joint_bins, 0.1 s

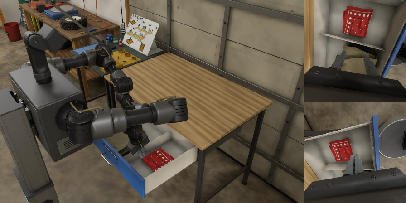R joints 86 20 -120 131 -72 -35 110, 379 -178 190, 21 0 -98, -98 0 -21, 3. L joints 89 2 -111 103 -64 -18 98, 465 -4 222, 19 -12 -97, -98 1 -19, 55. Torso joints 776. Base. Camera -201 -1025 1226, 51 65 -56, 78 -63 -3

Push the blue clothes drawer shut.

130 117 119 135 129 122 145 0 131 135 129 135 127 129 128 138 128 128 128 128
